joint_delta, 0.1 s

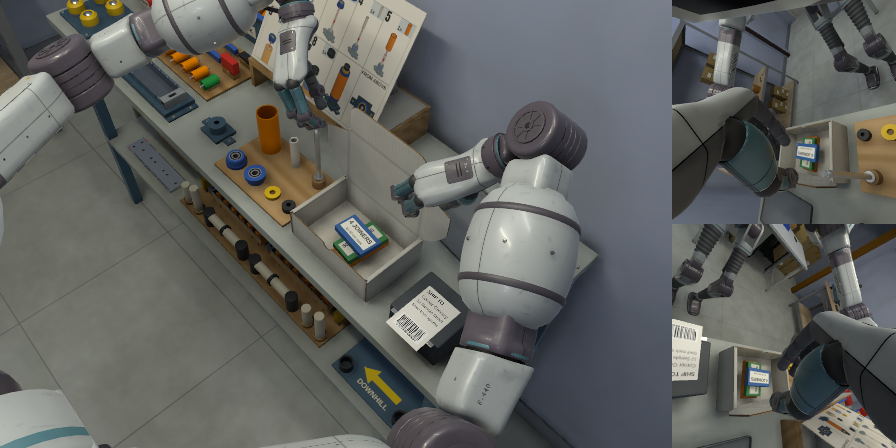R joints 103 34 -49 74 113 -106 -106, 789 -153 1099, 22 35 -91, -82 57 2, 35, tips 21 30 153, 30 85 155, 6 86 155. L joints 109 36 -60 73 120 -101 -110, 794 149 1103, 23 -36 -90, 83 56 -2, 36, tips 21 -30 153, 30 -86 154, 6 -86 154. Torso joints 420. Base. Camera 236 -541 1895, 41 46 -79, 75 -67 0

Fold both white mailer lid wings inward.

R530494460458509496440501t500499500i500501500m500500500 L510480493466488482472501t500500500i500500500m500501500 B500500500
